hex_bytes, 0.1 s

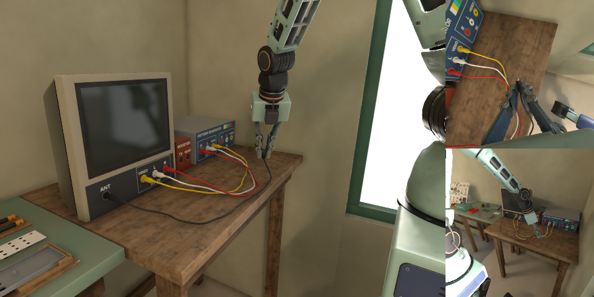R 123 244 781, -1 93 37, 100 0 1, 12. Camera 318, 0 29 96, 100 0 0

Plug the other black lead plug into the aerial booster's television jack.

7E56D77E389F807684FFF
